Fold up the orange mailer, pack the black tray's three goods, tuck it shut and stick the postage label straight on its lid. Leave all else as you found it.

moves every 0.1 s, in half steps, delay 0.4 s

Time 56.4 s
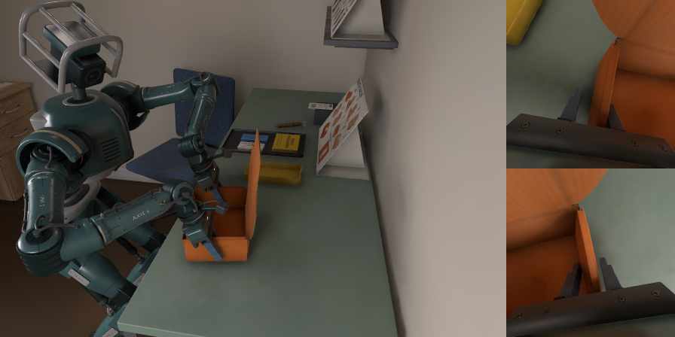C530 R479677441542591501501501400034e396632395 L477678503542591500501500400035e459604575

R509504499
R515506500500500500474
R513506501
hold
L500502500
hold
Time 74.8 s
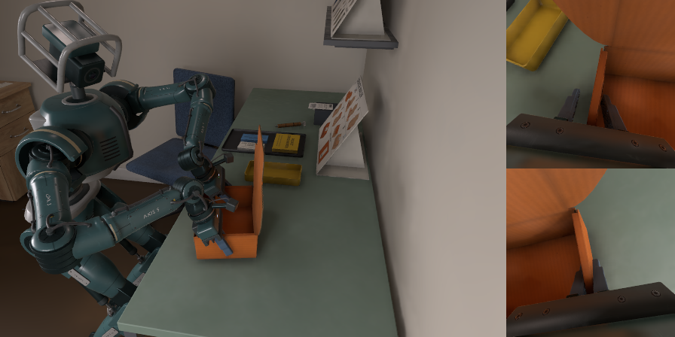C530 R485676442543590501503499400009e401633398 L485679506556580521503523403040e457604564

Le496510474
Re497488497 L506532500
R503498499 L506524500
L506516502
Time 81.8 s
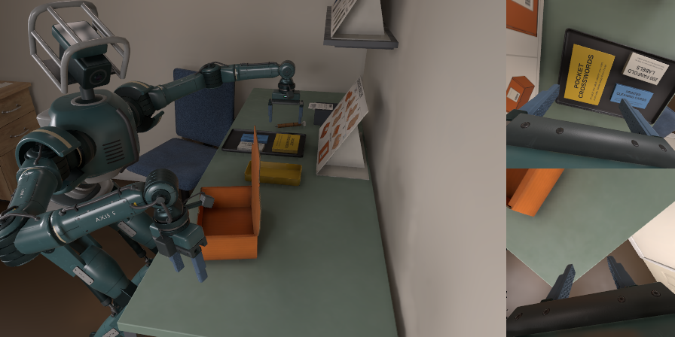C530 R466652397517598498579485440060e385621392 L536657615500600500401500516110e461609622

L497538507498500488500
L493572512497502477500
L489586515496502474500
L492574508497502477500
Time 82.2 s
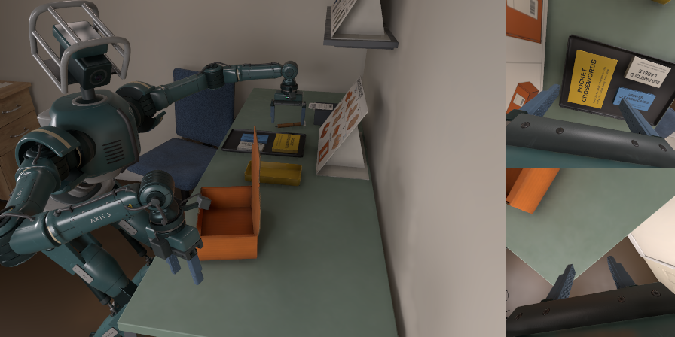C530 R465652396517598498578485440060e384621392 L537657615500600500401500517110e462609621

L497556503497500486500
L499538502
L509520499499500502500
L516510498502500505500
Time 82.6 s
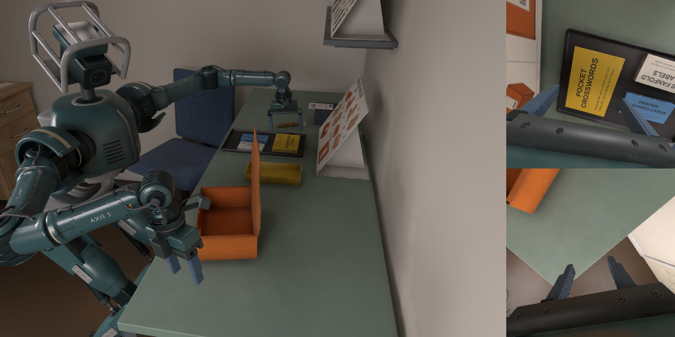C530 R465652397517598498578485440060e384621392 L535669616512599498402513517110e454615631

L514508497504500512500
L505510498503500519500
L503512499503500523500
L501510498504502521500
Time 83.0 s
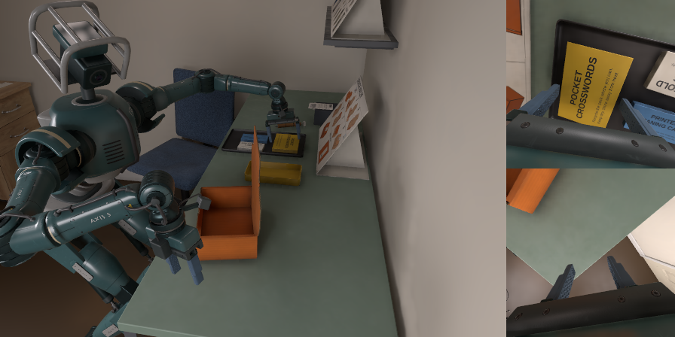C530 R465652396517598498578485440060e384621392 L535678617518598497403518517110e452618634

L501512498503502514500
L500512500e508496486
Le501498498
hold
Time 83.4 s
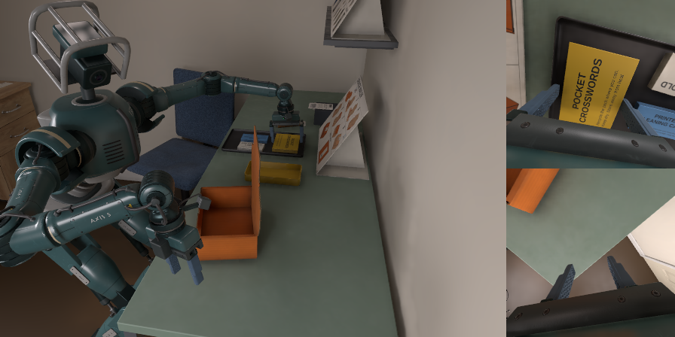C530 R465652396517598498578485440060e384621392 L537680616506600499402506518110e460618626

hold
L500500500500498500488
hold
hold
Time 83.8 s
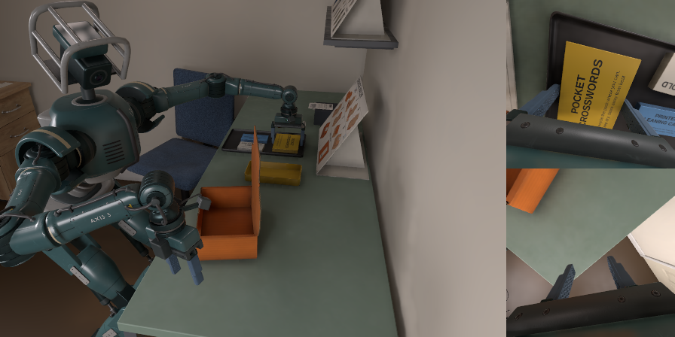C530 R465652396517598498578485440060e384621392 L537682616500600500402500518110e463618622

hold
hold
L500500500500500500492
hold
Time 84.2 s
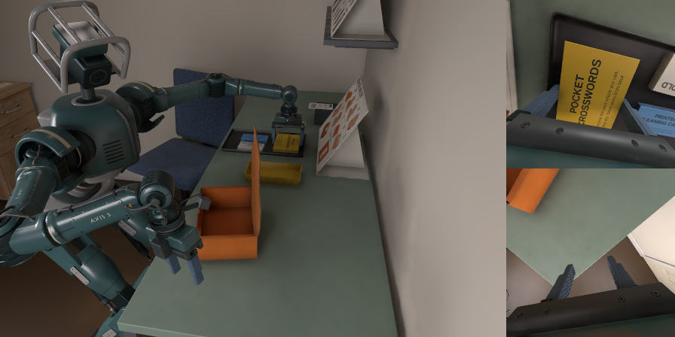C530 R465652396517598498578485440060e384621392 L537682616500600500402500518105e463618622

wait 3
L499500502
hold
hold
L495460496
L488420486
L468404463e474456526
L444418437500498500500
L426436419500496500500
L419454410499494502500
L416470406499494502500
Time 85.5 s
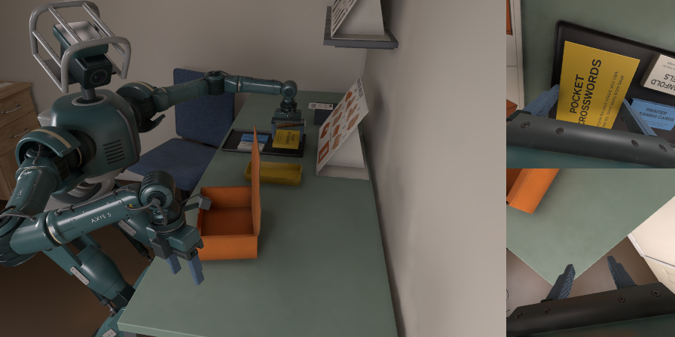C530 R465652396517598498578485440060e384621392 L536674615500600500402500518105e461616623

L415480404499492502500
L413490403499492502500e491488505
L412496400499492502500
L412498398499492502500
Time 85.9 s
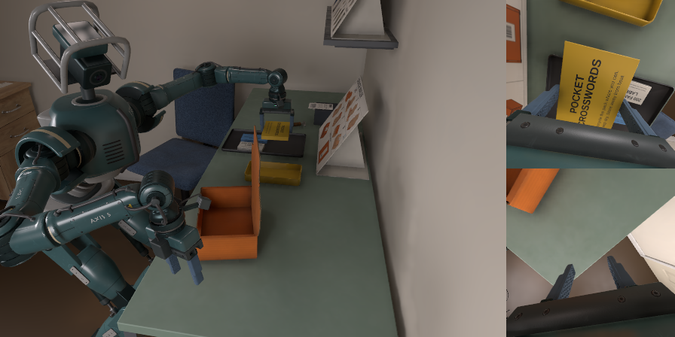C530 R465652396517598498578485440060e384621392 L522660600501600500401501515105e454610631

L412500398499494502500
L412502400499494502500
L414502399499492502500e528474464
L418502396499492502500
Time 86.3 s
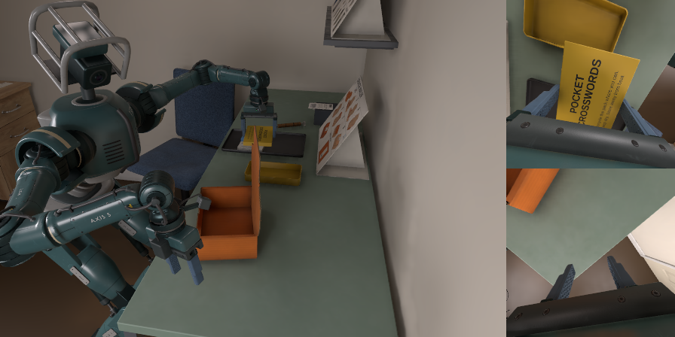C530 R465652396517598498578485440060e384621392 L504657580501600500400501509105e451609633

L424500390499492502500
L447500383499494502500
L471500373499494502500e555468389
L495500368497492501500e548470375
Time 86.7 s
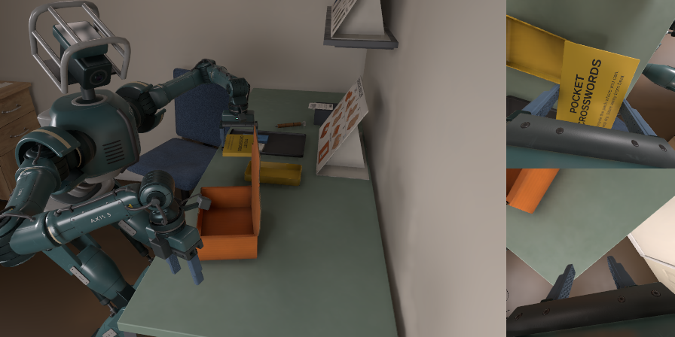C530 R465652396517598498578485440060e384621392 L486657559501600500400501504105e456605628

L509500365498492499500
L516500364
L518500364497498501500
L517500366e509502369
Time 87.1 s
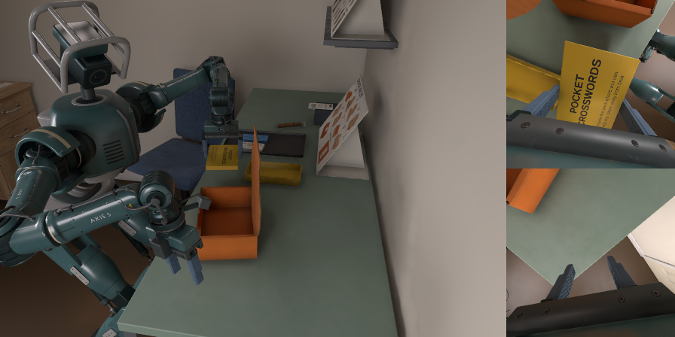C530 R465652396517598498578485440060e384621392 L474657535500600501400500499105e466599609

L517502366e498506369
L516510368e488514367
L514524374e482528373
L512556405e486542405
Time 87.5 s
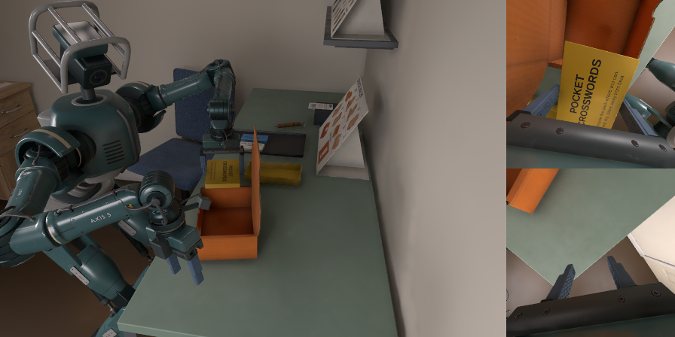C530 R465652396517598498578485440060e384621392 L477657507500600501400500495105e473596582

L508584440e493550439
L505592472
L502580490
L501558498
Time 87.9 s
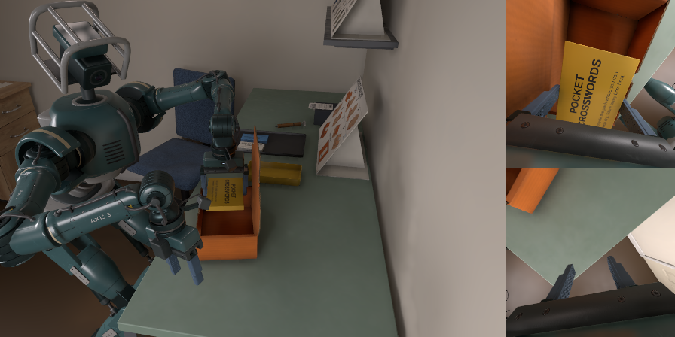C530 R465652396517598498578485440060e384622392 L480659481499600501400500495105e471599555

L500538500
L498520499
L498512499
hold
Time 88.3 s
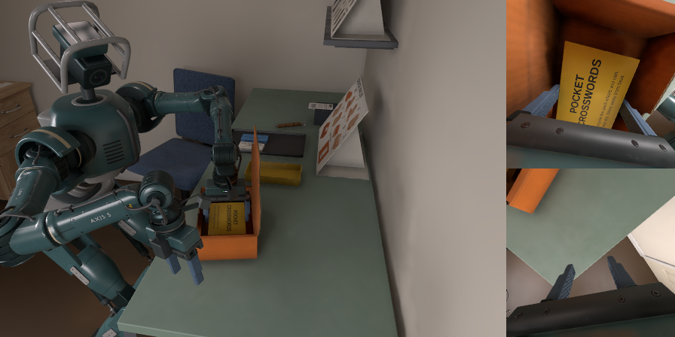C530 R465652396517598498578485440060e384621392 L481676473500600500400500495105e470609547

hold
hold
L500500500500500500510
hold
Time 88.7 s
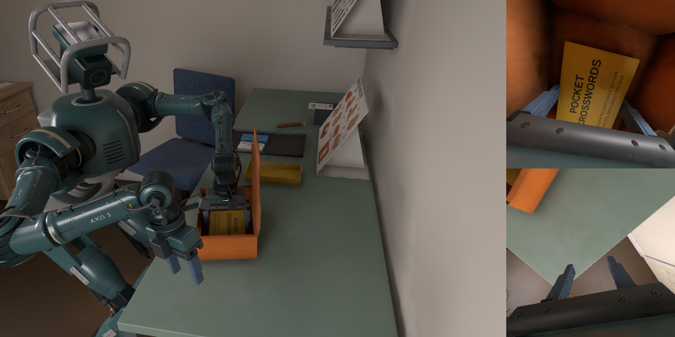C530 R465652396517598498578485440060e384621392 L481682473500600500400500495105e471612546

hold
hold
L500478500
L496438498e495464502
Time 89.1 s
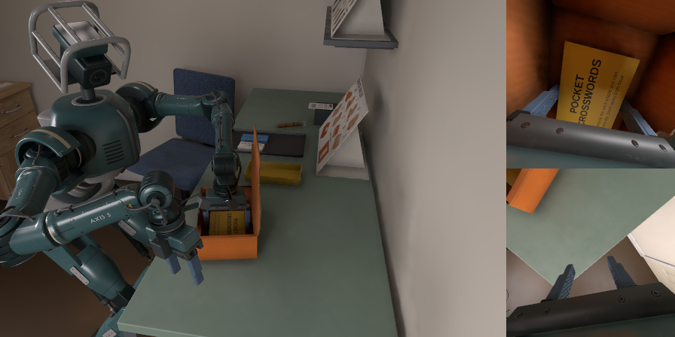C530 R465652396517598498578485440060e384621392 L481682473500600500400500495110e471612546

L492400503e491440505
L491382511
L489400541502500501460
L488442586
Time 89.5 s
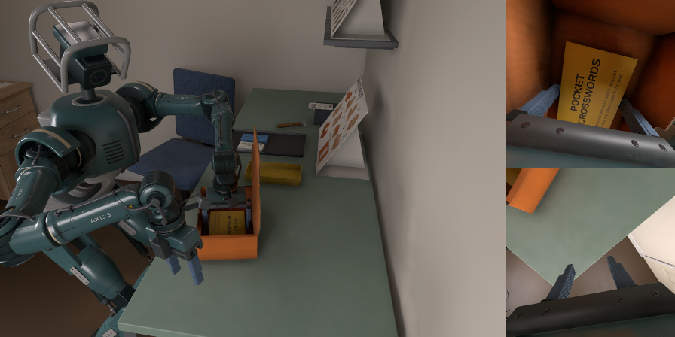C530 R465652396517598498578485440060e384621392 L481679473500600500400500495110e471612547

L487480620500496500500e521472621
L488496632500490500500e513480634
L486502633502480501500e503488632
L486506633501470503500e493494631
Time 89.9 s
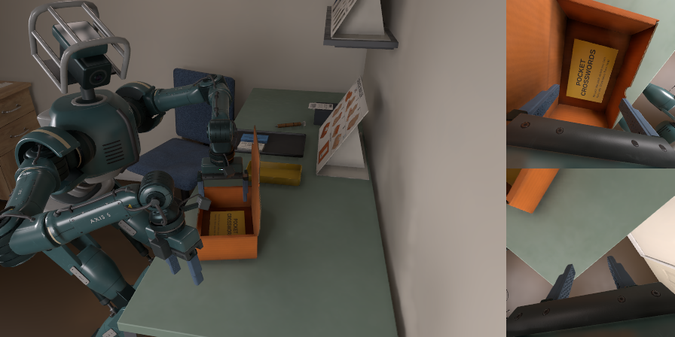C530 R465652396517598498578485440060e384621392 L479658479500600500400500495106e470600551

L486506633501464503500
L487504635502462501500
L487504635502462501500
L487506635500462500500e448518630
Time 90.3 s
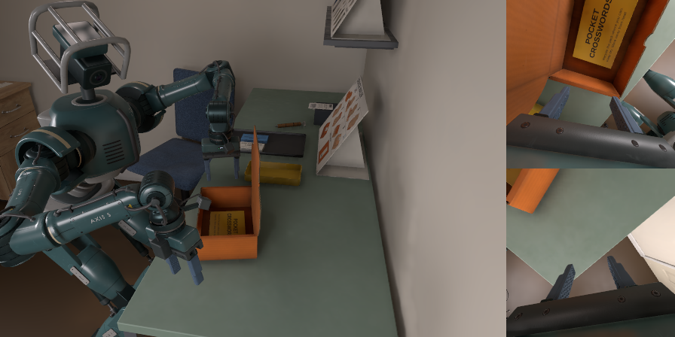C530 R465652396517598498578485440060e384621392 L476656506501600500401501485070e473595578

L495506632501464503500e437524623
L505504632501462503500e431536614
L522504628501462503500e426542604
L535502628502462501500
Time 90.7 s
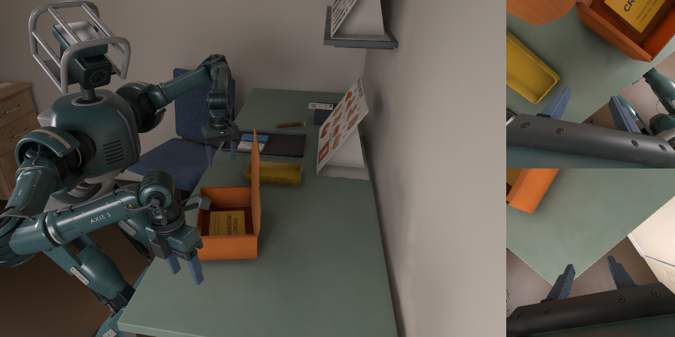C530 R465652396517598498578485440060e384621392 L474657534501600500409500459070e467596605

L543502626502464501500
L545502625502462501500
L546506628502462501500
L547512626502462501500
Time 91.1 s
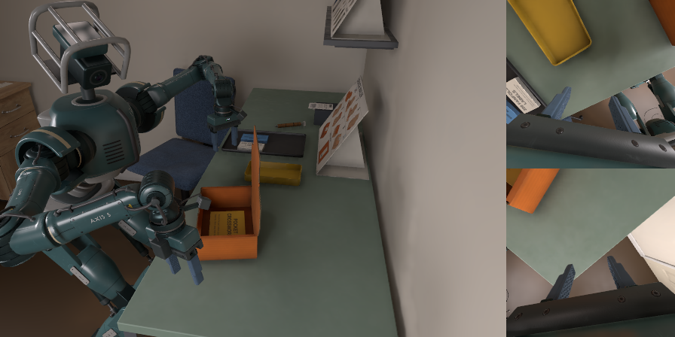C530 R465652396517598498578485440060e384621392 L476657561500600499423499436070e453603630

L547520626502462501500
L546528623500462500500
L544532623500464500500
L544534618503464499500
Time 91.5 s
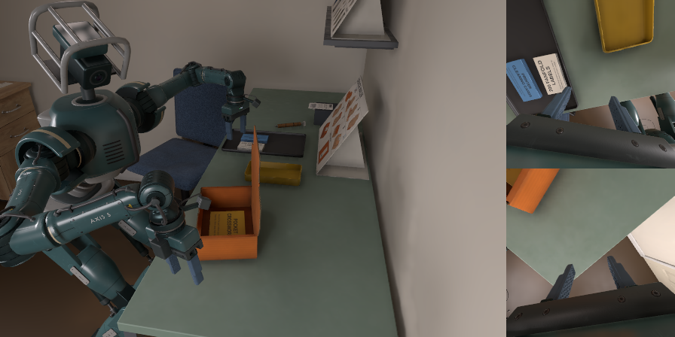C530 R465652396517598498578485440060e384622392 L486657587500600499443499418070e439613643

L540530606503468499500
L532526589502472501500
L521518563502480501500
L511510531
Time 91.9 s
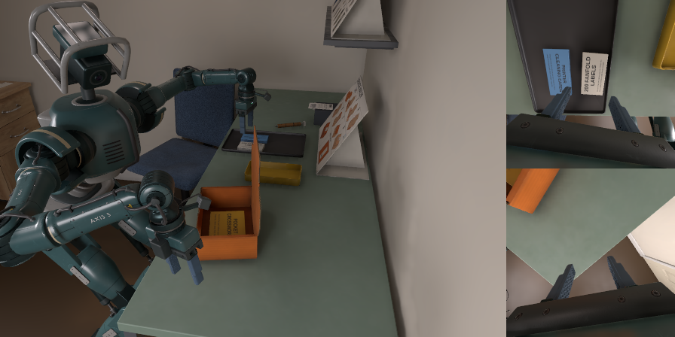C530 R465652396517598498578485440060e384622392 L495662612500600499466499406070e431620648

L505504509
hold
hold
hold
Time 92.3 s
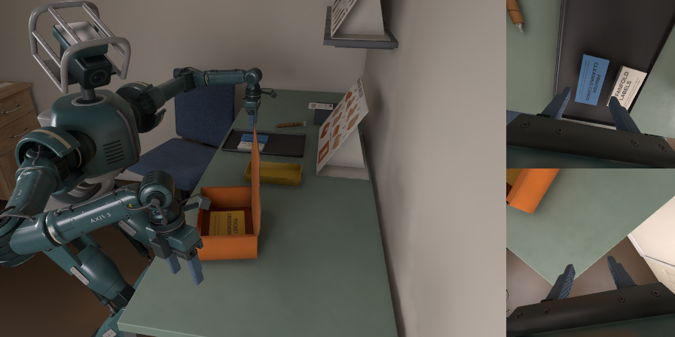C530 R465652396517598498578485440060e384622392 L501667628499600499483499401070e429621648

L505522498
L510542496
L510550498500502500500
L505544498
L500540500
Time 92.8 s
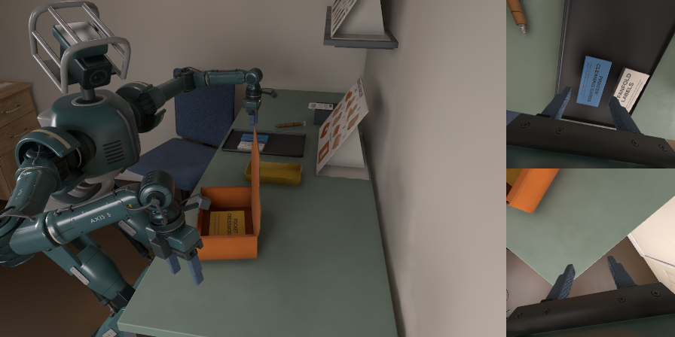C530 R465652396517598498578485440060e384622392 L502667629500600500483500401070e430621648

L500536500
L500526500
L500514500
L500504500
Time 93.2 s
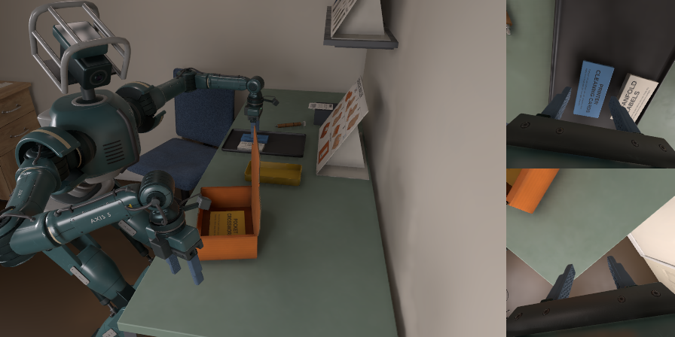C530 R465652396517598498578485440060e384622392 L503676628500600500482500402070e431621648

hold
L500500500500500500478
hold
hold
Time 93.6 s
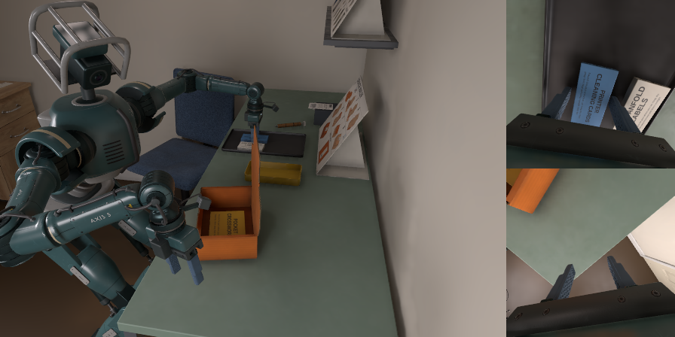C530 R465652396517598498578485440060e384622392 L503682628500600500482500402070e431622648

hold
hold
hold
L500500500500500500493
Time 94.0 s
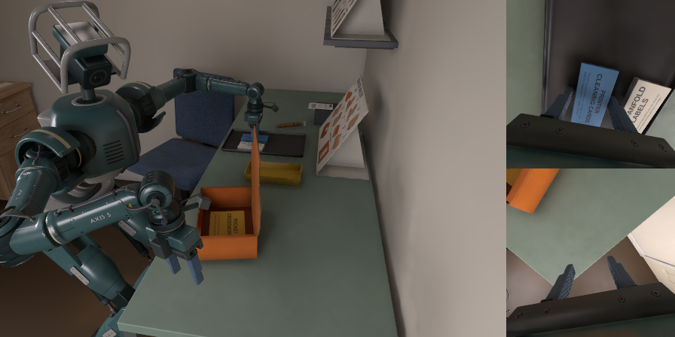C530 R465652396517598498578485440060e384622392 L503682628500600500482500402060e431622648

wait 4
L498460495
L494420484
L483406454500498500500
L472418423
L462436399500496500500
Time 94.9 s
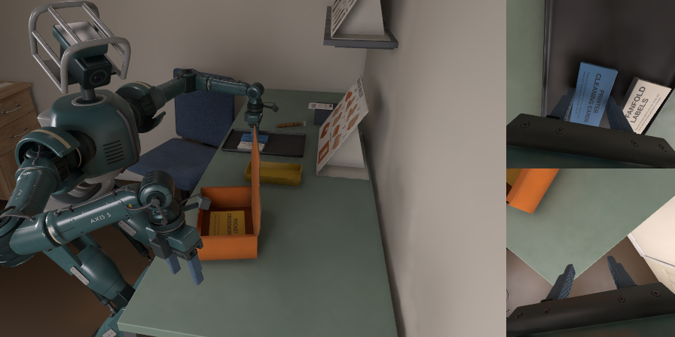C530 R465652396517598498578485440060e384622392 L503682628500600500482500402054e431622648

L458456387500494500500
L456472382499492502500
L456480377499492502500
L454490377499492502500e544470473
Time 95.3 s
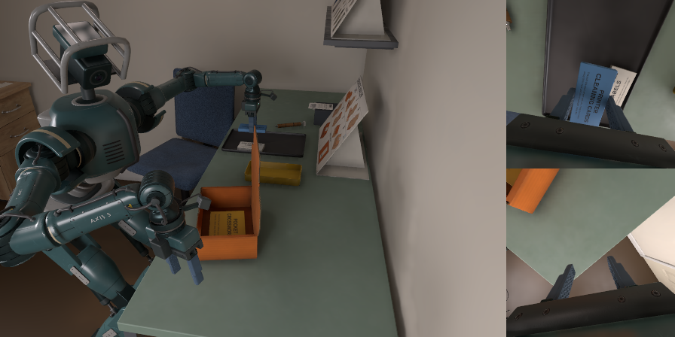C530 R465652396517598498578485440060e384622392 L500665619500600500483500401054e431620648

L453498374499494502500
L454500377499494502500
L454502377499492502500
L455500375497492501500e566460435
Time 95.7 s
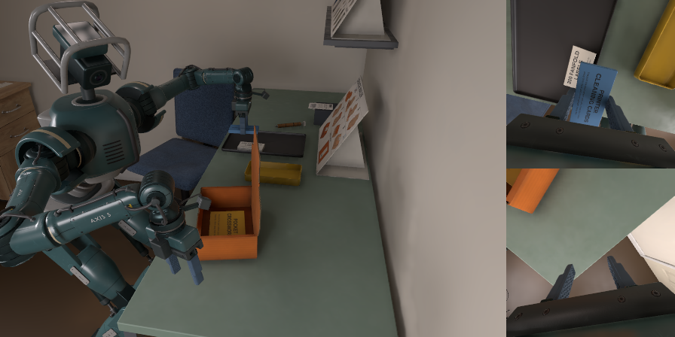C530 R465652396517598498578485440060e384622392 L491657595501600500488501401054e436617645

L457502374497492501500
L467502371498492499500
L479502370500494500500
L495500366499494502500e563464381
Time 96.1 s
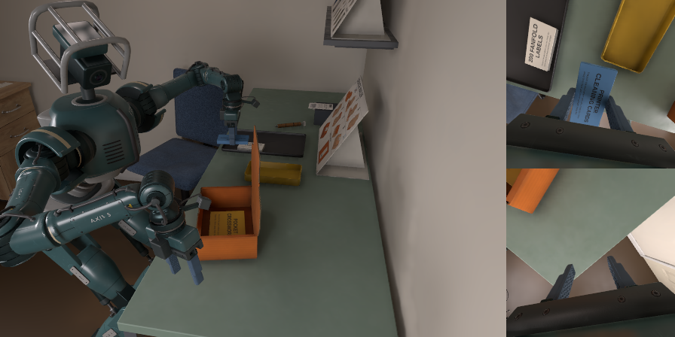C530 R465652396517598498578485440060e384621392 L481657569500600501493501400054e448610636

L508500367497492501500
L516500368498492499500
L516502368498492499500
L517502366
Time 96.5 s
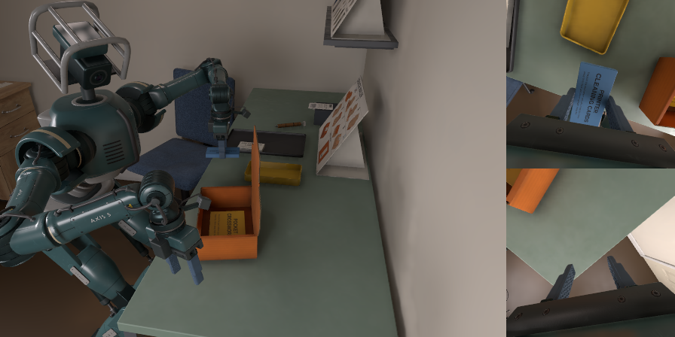C530 R465652396517598498578485440060e384622392 L474657543501600501499501400054e463602617

L519502367e510498372
L519502367e498502369
L519502367e488508369
L519504367e478518367
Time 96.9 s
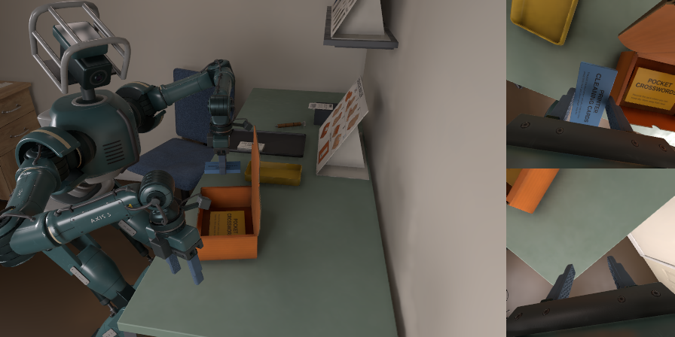C530 R465652396517598497578485440060e384622392 L476657515500600501504501400054e472598590

L518512373498500499500e468526369
L514540393e466538388
L512568420498500499500e472550417
L508580456e485548453
